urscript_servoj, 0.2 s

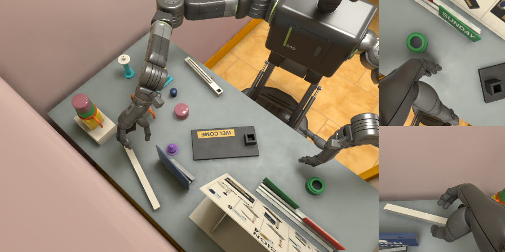R joints 104 47 -90 76 -115 57 -101, 707 -294 965, 28 37 -89, 83 -56 3, 45, tips 15 17 124, 24 76 125, 6 77 125, -10 40 66, -22 39 59. L joints 62 54 -37 125 86 -100 121, 399 165 918, -19 -74 -65, -50 -50 71, 96, tips 15 12 123, 21 -106 124, 4 -106 125, -13 -107 122, -28 -104 102. Torso joints 201. Base. Camera 907 43 1826, -35 -24 -90, -55 83 0
servoj([1.8175, 0.8218, -1.5724, 1.3346, -2.0006, 0.9984, -1.7570]) # right
rq_move(136) # right
set_thumb([0.015, 0.017, 0.124]) # right
set_index([0.024, 0.076, 0.125]) # right
set_middle([0.006, 0.077, 0.125]) # right
set_ring([-0.010, 0.040, 0.066]) # right
set_little([-0.022, 0.039, 0.059]) # right
servoj([1.0748, 0.9505, -0.6403, 2.1900, 1.4999, -1.7506, 2.1045]) # left
rq_move(0) # left
set_thumb([0.015, 0.012, 0.123]) # left
set_index([0.021, -0.106, 0.124]) # left
set_middle([0.004, -0.106, 0.125]) # left
set_ring([-0.013, -0.107, 0.122]) # left
set_little([-0.028, -0.104, 0.102]) # left
set_torso([0.201])
set_base([0.000, 0.000, 0.0000])

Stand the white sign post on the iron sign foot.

servoj([1.7696, 0.6726, -1.5990, 1.0865, -1.9504, 0.9700, -1.9564]) # right
rq_move(137) # right
set_index([0.024, 0.077, 0.125]) # right
set_middle([0.006, 0.076, 0.125]) # right
set_little([-0.021, 0.039, 0.059]) # right
servoj([1.0745, 0.9516, -0.6394, 2.1906, 1.5009, -1.7502, 2.1043]) # left
